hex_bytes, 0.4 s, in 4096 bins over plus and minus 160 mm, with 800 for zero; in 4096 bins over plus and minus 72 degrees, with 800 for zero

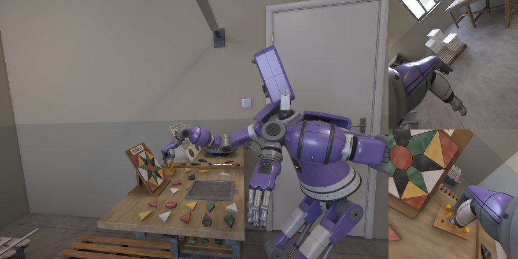R -174 397 1336, 0 100 -1, -98 0 19, 3, tips 15 34 124, 16 59 126, 6 45 63, -10 43 55. L 165 322 590, 0 100 0, 53 0 85, 96, tips 15 12 123, 21 -106 124, 4 -106 125, -13 -107 122. Base. Camera 480, -1 15 99, 100 5 0

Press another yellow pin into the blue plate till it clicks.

7FF7FD7CD8087F6800FFF800800800800800800800800800800800800800800800800800800000800800800800800800800800800800800800800800800
